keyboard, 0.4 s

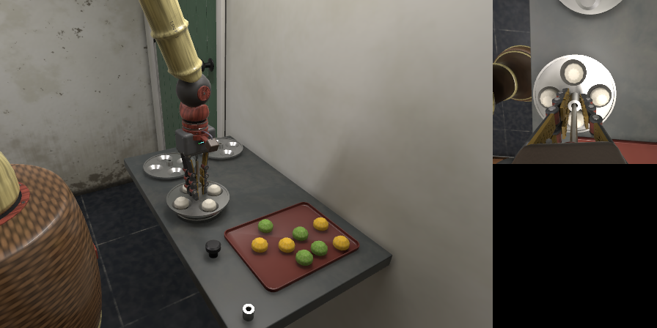R -115 498 748, 0 100 -1, 77 0 63, 21. Base. Camera 1323, 2 49 87, 100 -4 0

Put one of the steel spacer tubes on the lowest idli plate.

> r1 e2 x4
